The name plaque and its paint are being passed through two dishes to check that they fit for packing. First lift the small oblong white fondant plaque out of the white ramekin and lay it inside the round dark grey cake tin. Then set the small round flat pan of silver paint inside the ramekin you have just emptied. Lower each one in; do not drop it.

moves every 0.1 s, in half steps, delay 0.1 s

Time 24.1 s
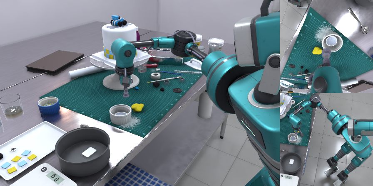C529 R487614454499600500405499468040e545576493

R517482488e504496501
hold
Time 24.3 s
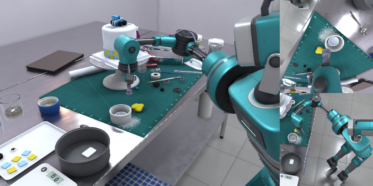C529 R490611452500600500405500469040e546575493

hold
R500500500
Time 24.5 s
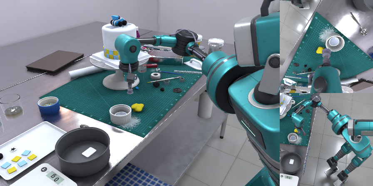C529 R490610452500600500405500469040e546575493

hold
hold
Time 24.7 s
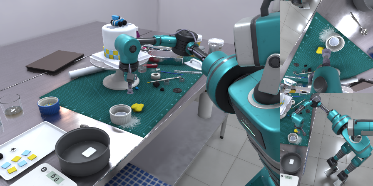C529 R490610452500600500405500469040e546575493

hold
hold
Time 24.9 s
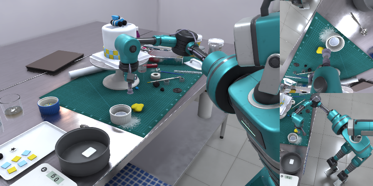C529 R490610452500600500405500469040e546575493

hold
hold
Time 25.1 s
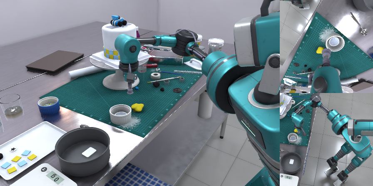C529 R490610452500600500405500469040e546575493

hold
hold
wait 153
done
